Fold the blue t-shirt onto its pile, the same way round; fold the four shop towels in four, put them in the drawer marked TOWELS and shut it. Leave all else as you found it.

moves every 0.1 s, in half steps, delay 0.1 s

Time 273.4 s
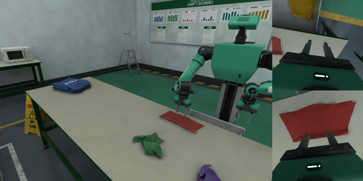C522 R587650502500600500570500429061e598629588 L677643464498600493572497431044e757563428

Re433444523
Re434436521
Re439432517
Re440428513
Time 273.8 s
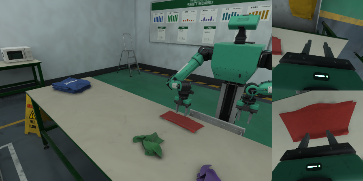C522 R587650502499600500570501429061e584617593 L677643464498600493572497431044e757563428

Re445426509
Re452424505
Re458422499
Re462420498
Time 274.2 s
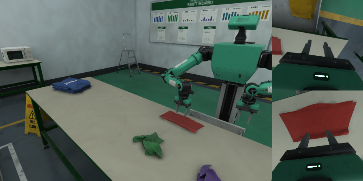C522 R587650502500600500570501429061e574600594 L677643464498600493572497431044e757563428

R500498503e466418494
Re471418489
Re476420487
Re482420481
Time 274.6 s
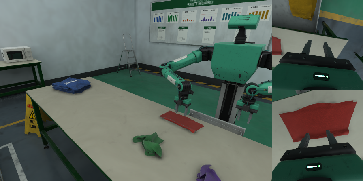C522 R587650502500600500570500429061e567583593 L677643464498600493572497431044e757564428

Re486416480
R499496501e492418474
Re498420469
Re502420468
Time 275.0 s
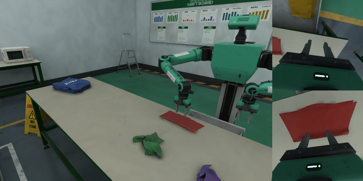C522 R586650502500600500570500429061e565565588 L677643464498600493572497431044e757563428

Re503442475 Le497500500
hold
hold
hold
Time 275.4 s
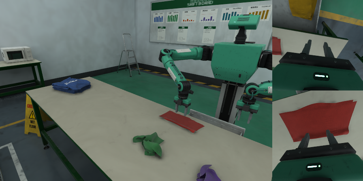C522 R586650502500600500570500429061e566558585 L677643464498600493572497431044e757563428

hold
R501508501499502501500
R501520501499502501497
R503534503500502500500
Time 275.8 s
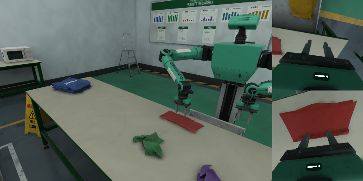C522 R587652502500600500570500428058e566559585 L677643464498600493572497431044e757563428

R501542501500502500500
R501542501500504500500e506524486
R501538501e506520486
R501528501
